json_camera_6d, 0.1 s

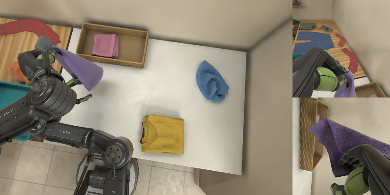R -255 -34 692, 82 -24 52, -31 -95 4, 42, tips 15 18 124, 21 75 125, 4 75 125, -12 76 121, -27 78 109. L -287 -134 480, 1 -55 84, 99 14 8, 0, tips 15 -43 124, 23 -53 126, 4 -46 125, -13 -46 122, -27 -49 109. Base. Camera 897, 0 -19 -98
{"right": {"position": [-0.255, -0.034, 0.692], "rotation": [-0.480, 0.195, 0.855, -0.308, -0.950, 0.043], "gripper": 0.042, "thumb": [0.015, 0.018, 0.124], "index": [0.021, 0.075, 0.125], "middle": [0.004, 0.075, 0.125], "ring": [-0.012, 0.076, 0.121], "little": [-0.027, 0.078, 0.109]}, "left": {"position": [-0.287, -0.134, 0.480], "rotation": [0.164, -0.823, -0.544, 0.986, 0.144, 0.080], "gripper": 0.000, "thumb": [0.015, -0.043, 0.124], "index": [0.023, -0.053, 0.126], "middle": [0.004, -0.046, 0.125], "ring": [-0.013, -0.046, 0.122], "little": [-0.027, -0.049, 0.109]}, "base": [0.000, 0.000, 0.000]}

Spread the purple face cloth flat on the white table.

{"right": {"position": [-0.255, -0.034, 0.691], "rotation": [-0.481, 0.195, 0.855, -0.308, -0.950, 0.043], "gripper": 0.042, "thumb": [0.015, 0.018, 0.124], "index": [0.021, 0.075, 0.125], "middle": [0.004, 0.076, 0.125], "ring": [-0.012, 0.076, 0.121], "little": [-0.027, 0.078, 0.109]}, "left": {"position": [-0.287, -0.134, 0.480], "rotation": [0.164, -0.823, -0.544, 0.986, 0.143, 0.081], "gripper": 0.000, "thumb": [0.023, -0.088, 0.092], "index": [0.017, -0.020, 0.108], "middle": [0.005, -0.034, 0.118], "ring": [-0.013, -0.047, 0.122], "little": [-0.027, -0.050, 0.109]}, "base": [0.000, 0.000, 0.000]}
